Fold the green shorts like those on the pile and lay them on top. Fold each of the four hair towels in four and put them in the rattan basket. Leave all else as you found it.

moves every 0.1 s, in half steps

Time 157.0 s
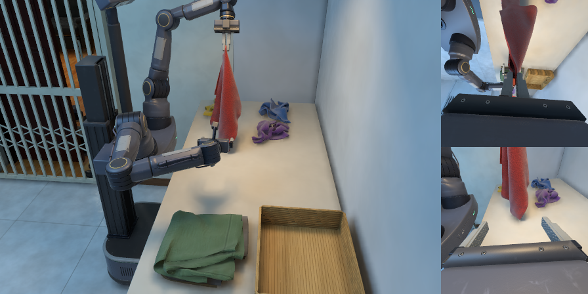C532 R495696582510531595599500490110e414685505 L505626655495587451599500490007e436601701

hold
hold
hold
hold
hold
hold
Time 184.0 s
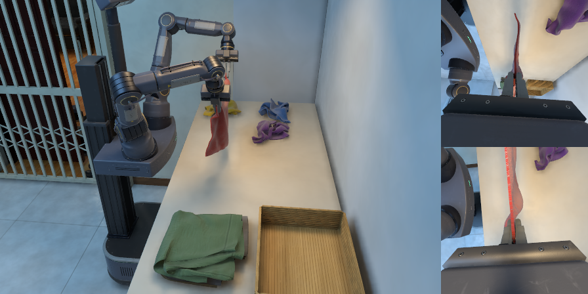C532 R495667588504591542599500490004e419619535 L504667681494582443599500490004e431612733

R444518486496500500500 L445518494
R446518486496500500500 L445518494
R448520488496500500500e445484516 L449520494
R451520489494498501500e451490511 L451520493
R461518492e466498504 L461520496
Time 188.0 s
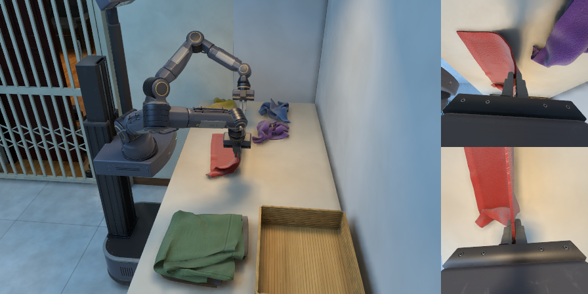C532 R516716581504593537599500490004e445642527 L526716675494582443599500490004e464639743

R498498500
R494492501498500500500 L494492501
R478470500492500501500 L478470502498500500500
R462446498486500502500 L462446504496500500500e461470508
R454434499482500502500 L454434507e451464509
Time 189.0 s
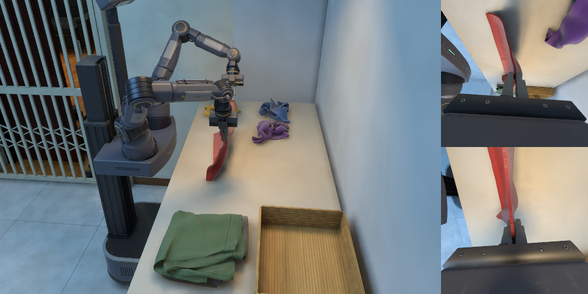C532 R501695581502599515599500490004e431622536 L510695677494579439599499490004e445624743

R444442504484500502500 L444442506
R444442502484500502500 L444442506
R442442502484500504500 L442440506
R444442502484500504500 L444440506
R446442502484498502500 L444442506
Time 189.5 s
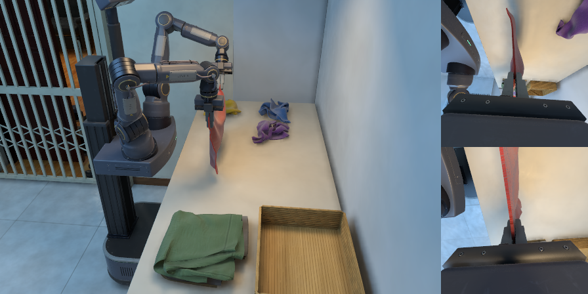C532 R486680581500600500599500489004e417610546 L496679679495579439600499490004e426610732

R450448503484498502500 L450448503
R466468502 L468468500
hold
L498500500
R500500500500500500500
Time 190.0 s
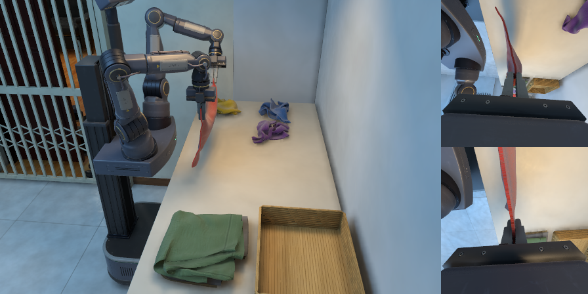C532 R480673582499600493599500490004e410606552 L490673679494579439599500490004e418603717

R498498500
hold
hold
hold
hold
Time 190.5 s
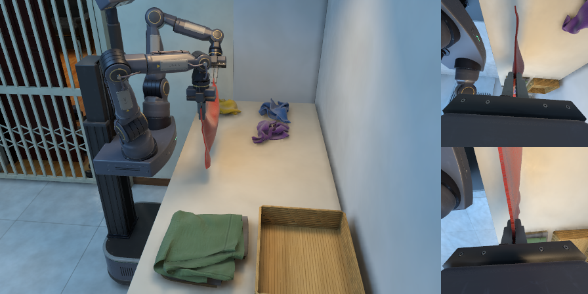C532 R480673582499600493599500490004e410606552 L490673679494579439600500490004e418603717

hold
hold
hold
hold
hold
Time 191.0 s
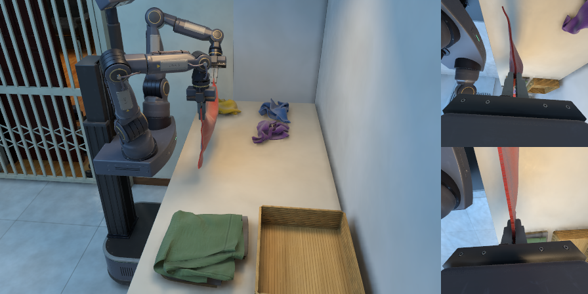C532 R480673582499600493599500490004e410606552 L490673679494579439600500490004e418603718

hold
hold
hold
hold
hold
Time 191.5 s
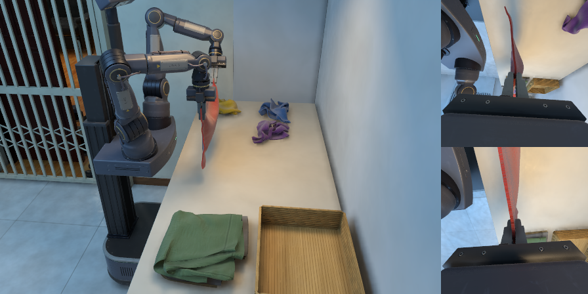C532 R480673582499600493599500490004e410606552 L490673679494579439600500490004e418603718

hold
hold
hold
hold
hold
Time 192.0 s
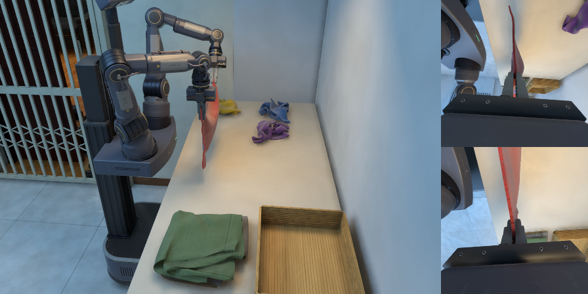C532 R480673582499600493599500490004e410606552 L490673679494579439600500490004e418603718

hold
hold
hold
hold
hold
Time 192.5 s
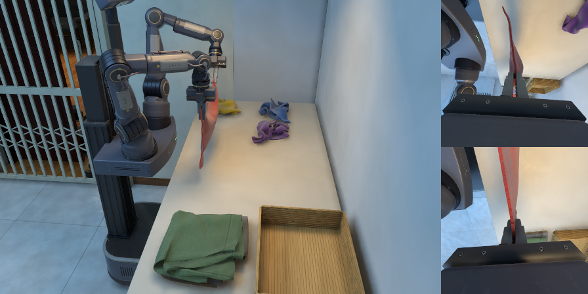C532 R480673582499600493599500490004e410606552 L490673679494579439600500490004e418603718

hold
hold
hold
hold
hold
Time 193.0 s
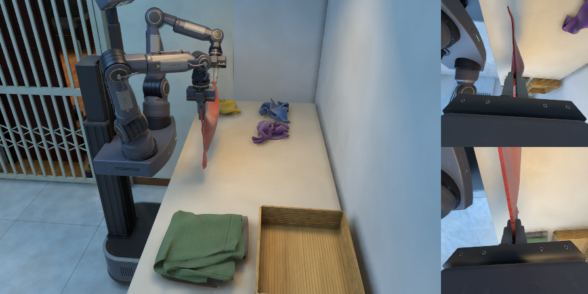C532 R480673582499600493599500490004e410606552 L490673679494579439600500490004e418603718

hold
hold
R490510501 L490510501
R484522500 L482522502
R480528500 L478528502
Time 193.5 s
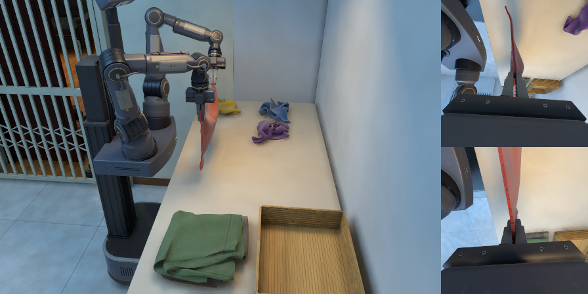C532 R479675582499600493599500490004e408606553 L488675679494579438600500490004e418602716

R482530500 L482530502
R494528501 L494528501
R506528501 L506528499
R514526500 L514526498e519528566
R516526498 L516526498
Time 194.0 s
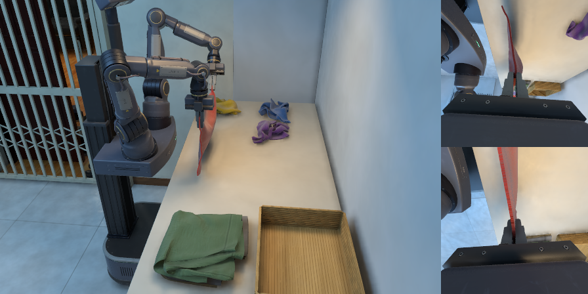C532 R478683582499600493599500490004e411607551 L488683679494579439599500490004e420605723

R514526498e533520470 L514526500
R514526498 L514526498
R520528496 L520526498
R528526497 L528526499
R530526499 L530524497
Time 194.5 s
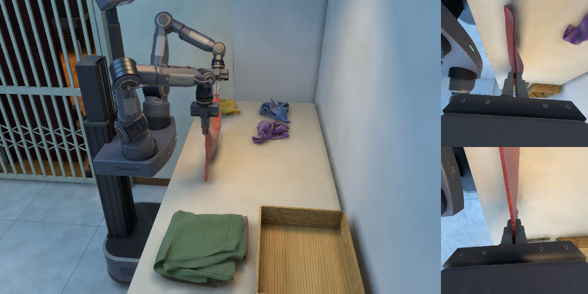C532 R484690581499600493599500490004e420612544 L493690679494579438599500490004e428613736

R532526496 L532526496
R532526496 L532526496
R532524496 L530526497
R530524497 L530524497
R530526497 L530526497
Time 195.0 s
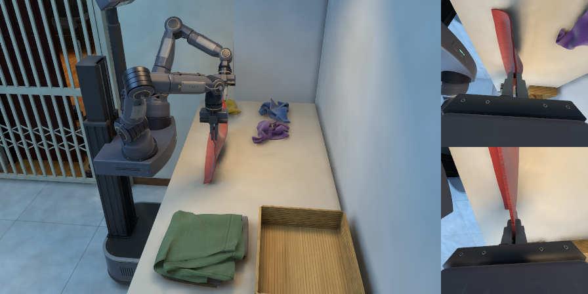C532 R492697581499600493599500490004e431618541 L502697678494579439599500490004e438621742

R534528496 L534528496
R538530496 L538532496
R538532494 L540532496e548538513
R538532496 L538530496e547540511
R538532496 L538530496
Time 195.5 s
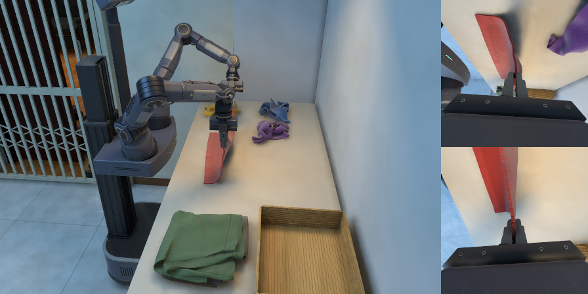C532 R502705580499600493599500490004e442625539 L512705677494579439599500490004e450630746

R538532496 L538532496
R538532496 L538532496
R540532496e540536498 L538532496
R540530496 L538530498
R536530494 L536528496
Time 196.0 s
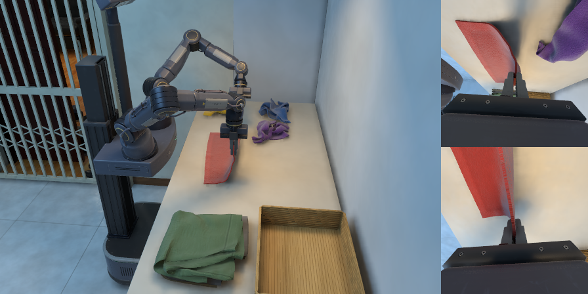C532 R513714579499600493599500490004e452633539 L522714676494579439599500490004e461639745

R522520498 L524518497
hold
L498498500
hold
hold
